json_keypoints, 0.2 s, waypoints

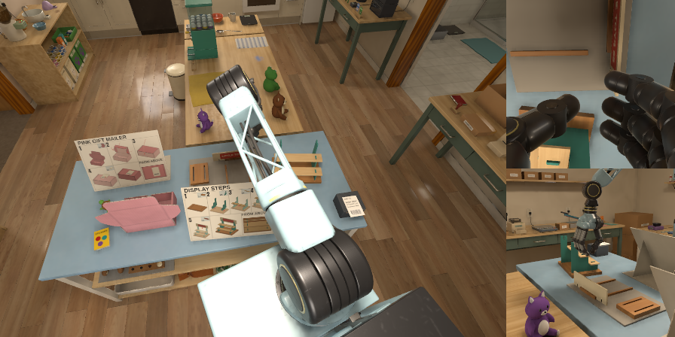R 850 -222 188, 5 -2 -100, 94 -34 5, 23, tips 0 -24 175, 30 22 178, 0 22 178, -30 22 178. Camera 7 172 1215, 53 -26 -80, -43 -90 0
{"arm": {"points": [844.8, -219.5, 307.6, 830.2, -215.0, 186.7, 870.4, -229.4, 188.8], "thumb": [0.0, -23.7, 174.7], "index": [30.3, 22.4, 177.9], "middle": [0.0, 22.4, 178.1], "ring": [-30.3, 22.4, 177.9]}}

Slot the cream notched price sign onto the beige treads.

{"arm": {"points": [915.1, -118.9, 253.1, 898.7, -113.7, 132.2, 941.4, -129.7, 134.3], "thumb": [0.0, -25.6, 176.1], "index": [30.3, 23.7, 178.4], "middle": [0.0, 23.7, 178.3], "ring": [-30.3, 22.9, 178.1]}}
